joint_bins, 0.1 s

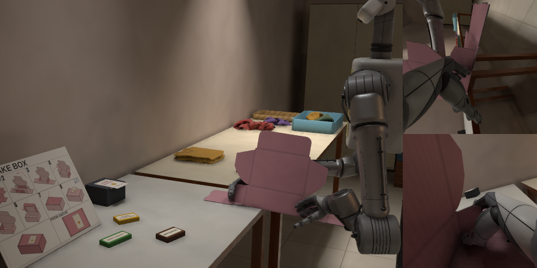R joints -1 27 -25 104 80 -21 0, 536 -106 813, 15 87 -46, 95 0 31, 47, tips 13 18 134, 26 81 135, 6 81 135, -12 88 132. L joints -11 28 -76 111 -65 -37 12, 277 -28 789, 79 2 -61, -11 99 -12, 104, tips 9 10 133, 25 -112 135, 7 -113 135, -11 -113 132. Torso joints 800. Base. Camera -40 1653 1429, 38 -90 -19, -92 -40 2

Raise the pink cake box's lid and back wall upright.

128 128 128 126 132 128 125 108 128 128 128 128 128 128 128 128 128 128 128 128 127 132 128 132 128 128 128 255 128 128 128 128 128 128 128 128 128 128 128 128 128 128 128 128
